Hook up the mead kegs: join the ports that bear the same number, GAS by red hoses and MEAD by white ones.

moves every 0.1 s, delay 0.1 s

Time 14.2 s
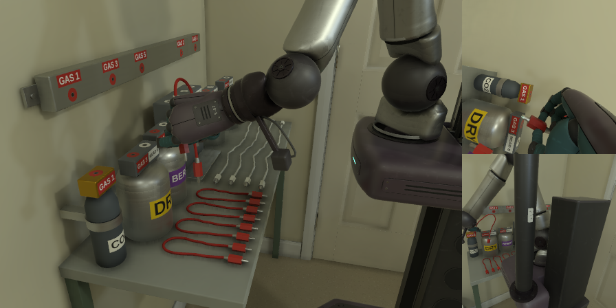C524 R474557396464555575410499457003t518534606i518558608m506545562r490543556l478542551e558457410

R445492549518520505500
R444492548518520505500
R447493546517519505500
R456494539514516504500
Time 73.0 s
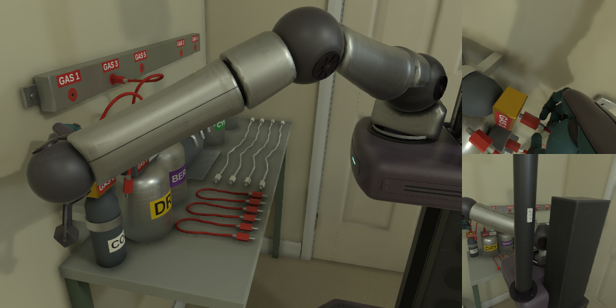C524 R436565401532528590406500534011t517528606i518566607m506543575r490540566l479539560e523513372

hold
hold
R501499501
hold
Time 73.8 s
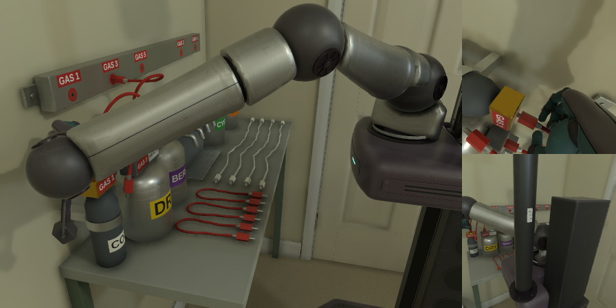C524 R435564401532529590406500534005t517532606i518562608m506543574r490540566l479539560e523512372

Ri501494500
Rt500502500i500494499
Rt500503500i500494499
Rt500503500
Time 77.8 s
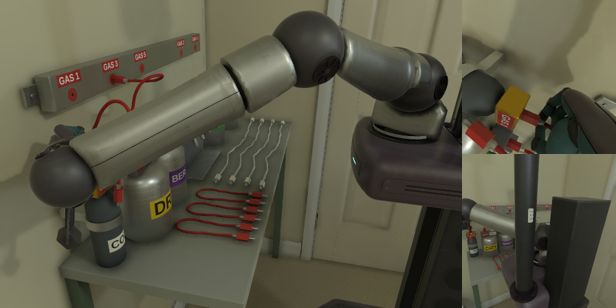C524 R436565402533526591406500534000t517541605i520550609m506546561r490544555l478542551e523515372

hold
Ri501492494
hold
Ri501492494
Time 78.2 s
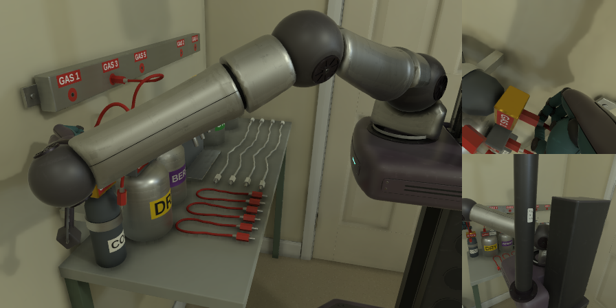C524 R436565401533526591406500534000t517540605i520549609m506546562r489544555l478542551e523514372

R500498498
Ri501492494
hold
hold
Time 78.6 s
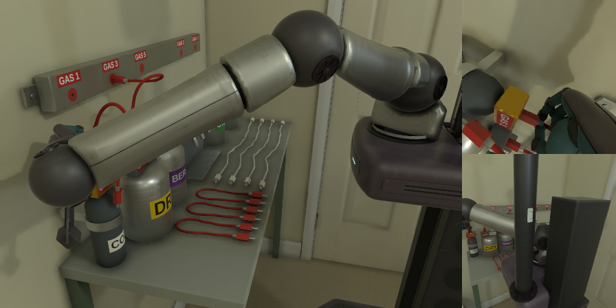C524 R436565402533526591406500534000t517540606i520549609m506546563r489544555l478542551e523514372

Rt502506497
Ri502493494
hold
hold
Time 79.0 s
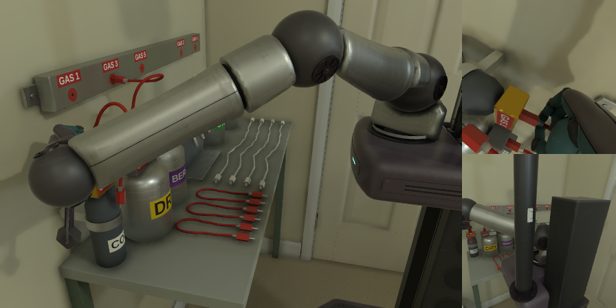C524 R436565401533526591406500534000t517540606i519549609m506546563r489544555l478542551e523514372

hold
hold
hold
hold
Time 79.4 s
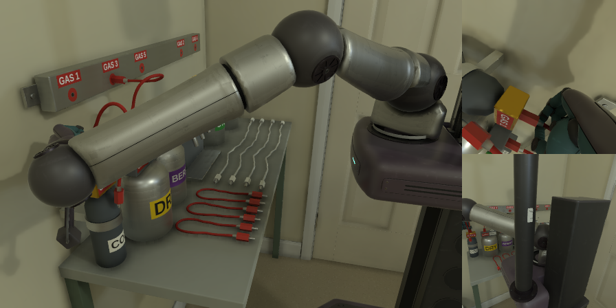C524 R436565401533526591406500534000t517540606i519549609m506546563r489544555l478542551e523514372

hold
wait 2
Rt501505498i501495495m500499501r500499501l500500501
Rt501498500i500503498m500501503r500500503l500500503
R501498499t501492502i499512499m500497507r500498507l501498506
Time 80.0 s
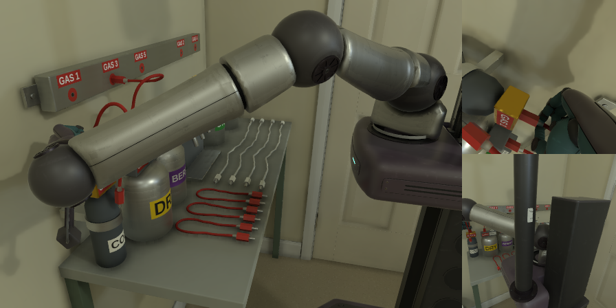C524 R436565401533526591406500534000t517540606i519550609m506545563r490543556l478542551e523514372

Rt501489501i499514499m500498509r500497508l501498507
Ri498512500m500499507
Ri499505500m500501505r500499503l501499503
Rr500500502
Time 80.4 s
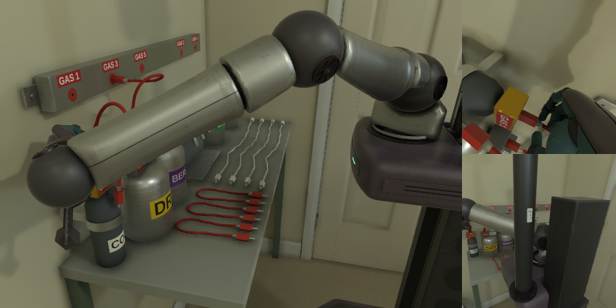C524 R436565401533526591406500534009t518530607i518565608m506543572r490540564l478540559e523514371

R501499501
hold
R501500502
hold
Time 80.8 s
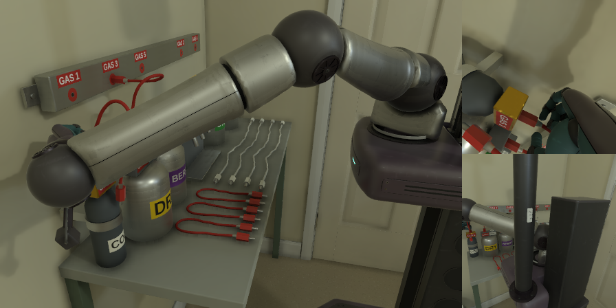C524 R436565401533526591406500534011t518529607i517565608m507544574r490540566l479539560e523514372

R501499500
R500498495
R498496486500499500500
R498495478500496500500
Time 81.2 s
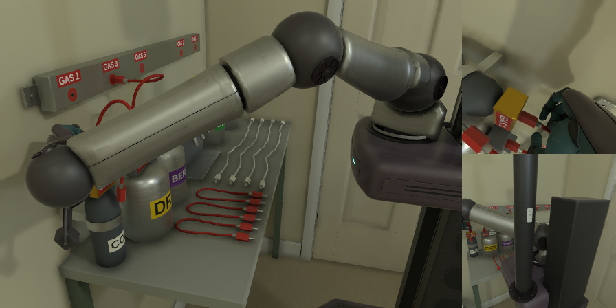C524 R435565400533526591406500534011t518529607i517565608m506544574r490540566l479539560e523515372

R500494473500491500500e507497492
R505495473500485500500e517481487
R510497475501480500500e527468484
R515499477501477500500
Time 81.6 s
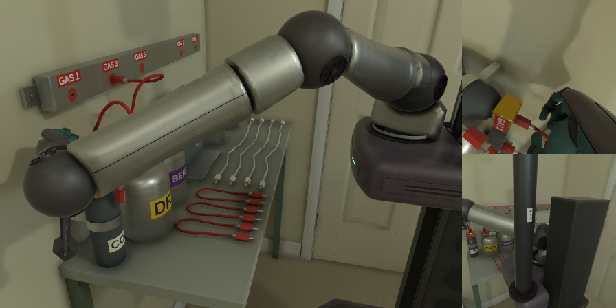C524 R434564393524526594403500524011t518529607i517565608m506544574r490540566l479539560e525514370

R517501478501475499500
R519503480501474499500
R519505484501473499500
R521508489502473500500
